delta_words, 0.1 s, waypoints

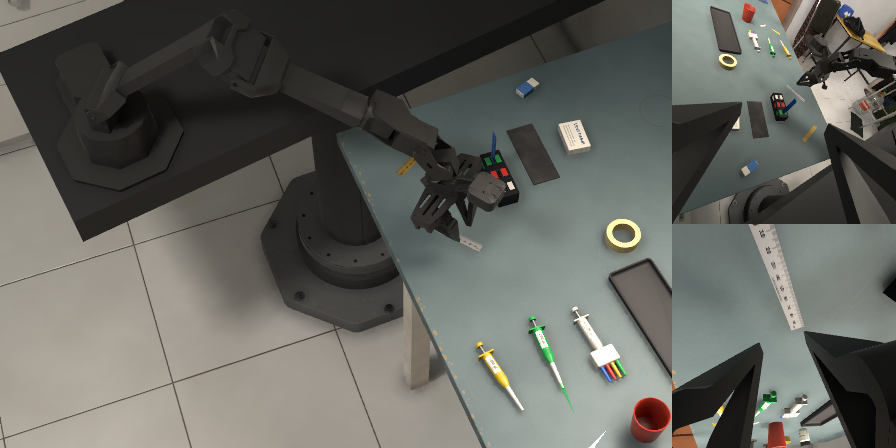R 126 1575 974, 31 93 -21, 58 -1 81, 34. L 322 1341 1332, -25 49 -83, -95 -27 13, 66. Camera 1630, -4 85 53, 100 5 0

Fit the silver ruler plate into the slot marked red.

R right 4 down 12 tipnear 1 ccw 1 tipleft 1 L right 0 tipaway 0
